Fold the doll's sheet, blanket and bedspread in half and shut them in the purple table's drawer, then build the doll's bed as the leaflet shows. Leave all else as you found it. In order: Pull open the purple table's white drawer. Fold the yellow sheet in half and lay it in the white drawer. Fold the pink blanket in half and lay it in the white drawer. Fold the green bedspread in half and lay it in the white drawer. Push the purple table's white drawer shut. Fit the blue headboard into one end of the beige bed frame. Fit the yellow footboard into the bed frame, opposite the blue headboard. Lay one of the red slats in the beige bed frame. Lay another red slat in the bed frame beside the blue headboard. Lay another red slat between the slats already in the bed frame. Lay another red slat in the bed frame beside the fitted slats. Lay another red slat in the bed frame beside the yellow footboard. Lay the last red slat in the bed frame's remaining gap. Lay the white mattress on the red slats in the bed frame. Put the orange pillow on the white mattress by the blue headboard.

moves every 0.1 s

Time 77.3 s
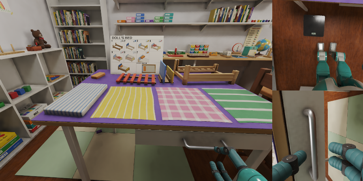C526 R568583311503538593499593462032t500475645i512524647m488524647e622515240 L470476292500600500600500495126t500575645i512426647m488426647e399437274 E503526

R500502506
R500502505
R500502505
R500502506
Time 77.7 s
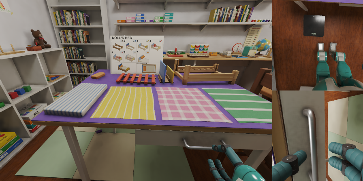C526 R568584313503538593499593462032t500475645i512524647m488524647e621516241 L470476292500600500600500495126t500575645i512426647m488426647e399437274 E503526

R500501506
R500501505
R501502505
R501502505
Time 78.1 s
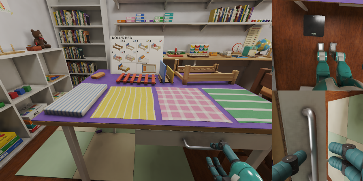C526 R568585315503538593499593462032t500475645i512524647m488524647e621516242 L470476292500600500600500495126t500575645i512426647m488426647e399437274 E503526

R501502506
R500502506
R500502505e497499505
R500502505
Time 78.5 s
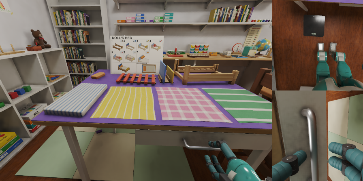C526 R568586318503538593499593462032t500475645i512524647m488524647e620516244 L470476292500600500600500495126t500575645i512426647m488426647e399437274 E503526

R500502506
R500503505
R500502505
R500501505
